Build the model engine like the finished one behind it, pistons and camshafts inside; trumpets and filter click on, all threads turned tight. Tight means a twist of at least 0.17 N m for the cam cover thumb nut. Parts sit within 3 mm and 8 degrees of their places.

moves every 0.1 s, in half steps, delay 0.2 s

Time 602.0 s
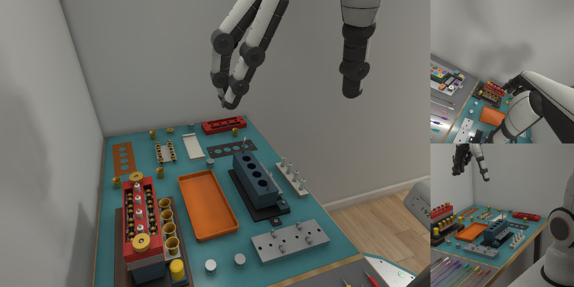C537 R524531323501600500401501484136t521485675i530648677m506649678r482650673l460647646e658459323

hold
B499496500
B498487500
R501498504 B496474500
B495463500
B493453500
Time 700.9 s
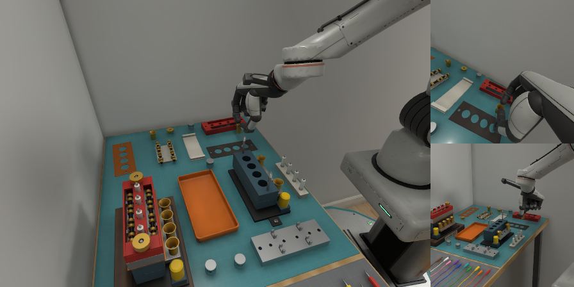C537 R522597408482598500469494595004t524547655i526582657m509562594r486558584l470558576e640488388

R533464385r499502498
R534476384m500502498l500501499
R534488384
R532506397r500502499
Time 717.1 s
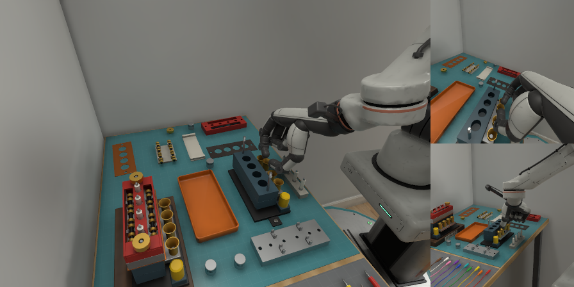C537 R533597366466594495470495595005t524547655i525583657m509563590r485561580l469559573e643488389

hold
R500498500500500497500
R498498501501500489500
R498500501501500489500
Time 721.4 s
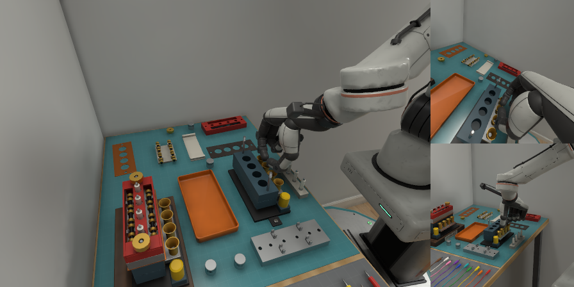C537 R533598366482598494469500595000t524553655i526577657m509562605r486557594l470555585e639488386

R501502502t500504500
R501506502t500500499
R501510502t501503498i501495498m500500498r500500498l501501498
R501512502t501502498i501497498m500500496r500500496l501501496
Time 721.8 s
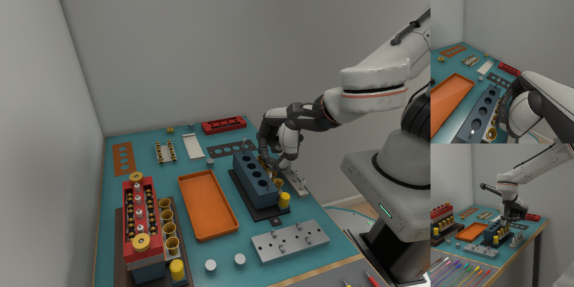C537 R533599366482598494469500595000t524556655i526575657m509562605r486557594l470555585e639488386

R501510502m500499495r500500496
R501510502i500498499m500500496r500500496l500500496
R501514502t501506498i501494497m500500496r500501497l500501497
R501518502t501510496i501490495m500500496r500501496l500501497
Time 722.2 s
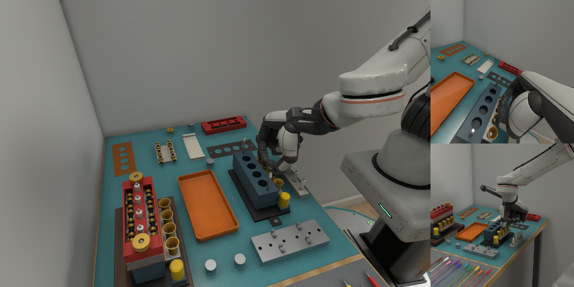C537 R533600366481598494469500595000t524556653i527574656m509561600r486557589l470556580e638488386

R501522502t502511496i502490495m500500496r500501496l501501497
R500524503m500500496r500501496l501501497
R500530503m500500496r499501496l500501497
R500534503t501510497m500500496r499501496l500501497
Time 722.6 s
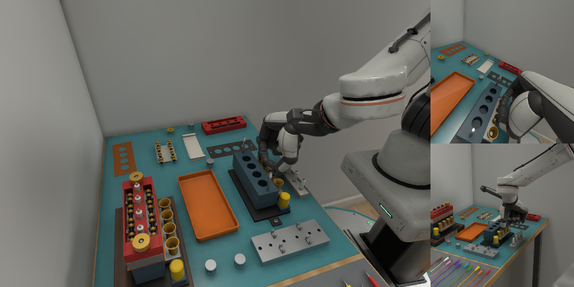C537 R533601366481598494469500595000t525557652i528572654m509562595r486558584l470558576e638488386

R498538501m500501497l500501497
R497502500500500500500m500501497r500502498l500501498
R498500501500500497500m500502498
Rr500502499
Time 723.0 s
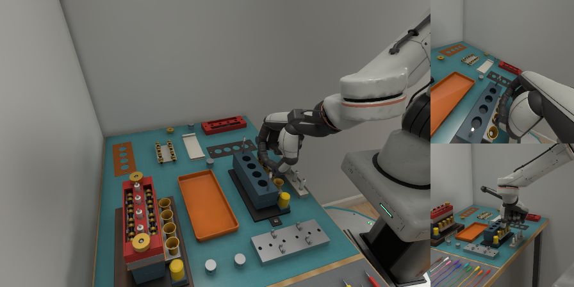C537 R533601366481598494469500595000t525557652i528572655m509562590r486559580l469559573e638488386

hold
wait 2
R500500503
R500496503
R501496502
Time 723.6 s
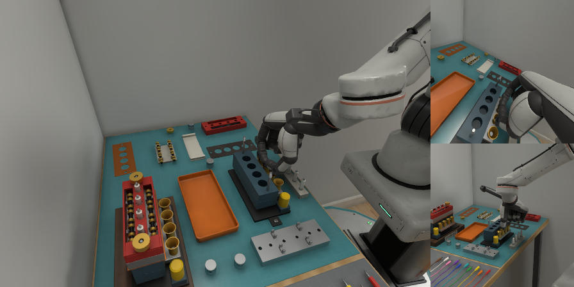C537 R533601366482598494469500595000t525557653i528572656m509564589r486561580l469559572e638488386

R501496502
hold
hold
R497464503502494499500
R489428506502486499500t501503498i500497497m500499503r500499502l501499502
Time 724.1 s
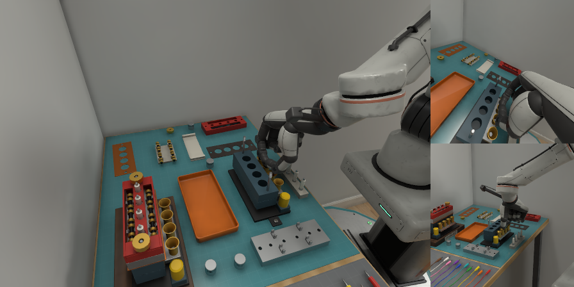C537 R533600366482598494469500595000t525558653i528573656m509564589r486561580l469559572e638488386

R470402514500468497500t500491502i498510500m500499508r500499505l501498505
R452396524502450493500t500484502i497519501m500497512r500496510l502496508
R440408528505442493500t500484502i497518501m499498511r500497510l501498509
R435422528505440496500m499500508r500499507l500499506
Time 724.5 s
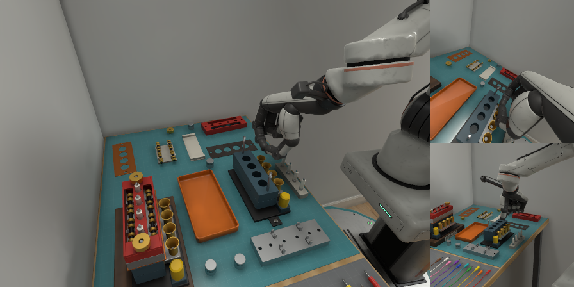C537 R528584368485599492452500588000t525553654i527578655m509562595r486559584l470558576e647488390

R433442529506440498500r500500503
R430466531507442499500t500499499r500500502l500500502
R432484530506446501500
R436506526506450501500t500501500
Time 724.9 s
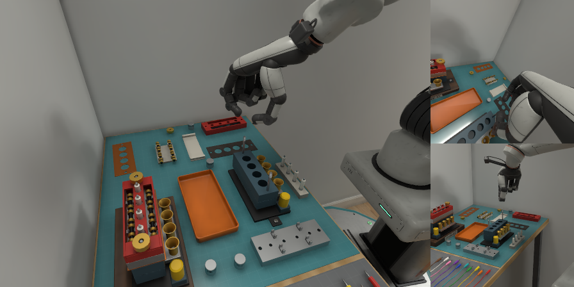C537 R515569374495599491418501558017t525540655i524593656m509561605r486557593l470556584e646488389

R451536522506452501500
R458556519504452502500
R467562514503454503500
R478570511505456503500
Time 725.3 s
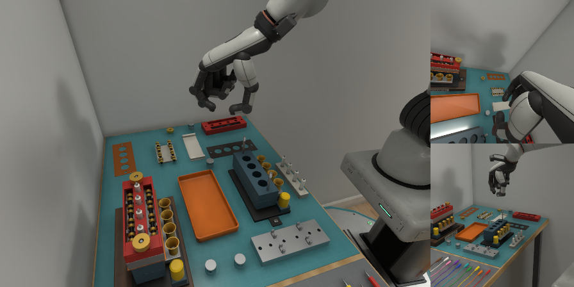C537 R502573379501600494402502522016t525540655i524594656m509561605r486557594l470556585e635488388

R484574508505460503500
R488578507503462503500
R493584504501464502500
R497588503501468502500
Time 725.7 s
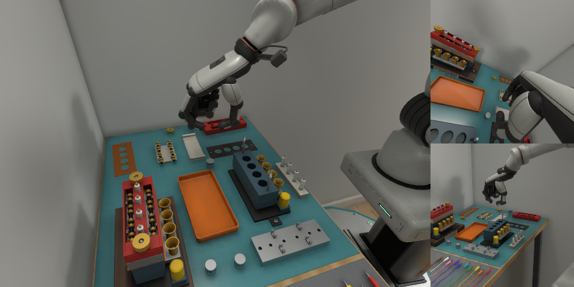C537 R497588381501600499401501488016t525541655i524594656m509561605r486557594l470556585e625490389

R500578500501480502500
R503558500500492503500
R504530499498498501500
hold
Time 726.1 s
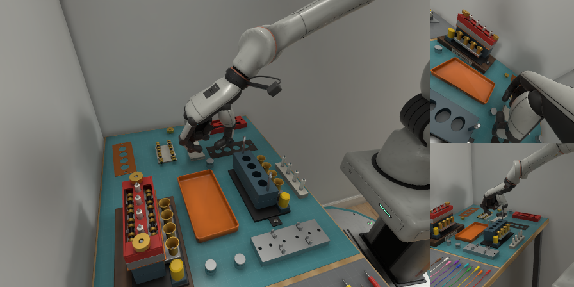C537 R496605382501600501405501469016t525541655i524594656m509561605r486557594l470556585e616492391

hold
hold
hold
hold
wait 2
